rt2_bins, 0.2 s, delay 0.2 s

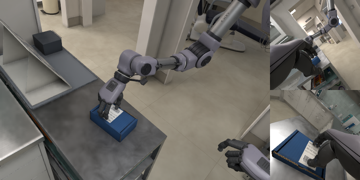R 591 -253 69, 4 2 -100, 94 35 4, 53, tips 16 12 124, 23 79 125, 5 80 125, -11 40 66, -27 37 59. L 394 135 171, 5 -57 -82, -7 81 -57, 43, tips 15 -18 125, 23 -76 125, 5 -76 125, -11 -40 66, -27 -38 59. Base. Camera 869 196 697, -47 -56 -68, -83 53 15

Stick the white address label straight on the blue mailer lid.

0 125 127 142 128 125 128 118 128 128 128 128 128 128 128 128 128 128 128 128 128 128 128 128 128 128 128 128 128 140 128 128 128 128 128 128 128 128 128 128 128 128 128 128 128 128 128 128
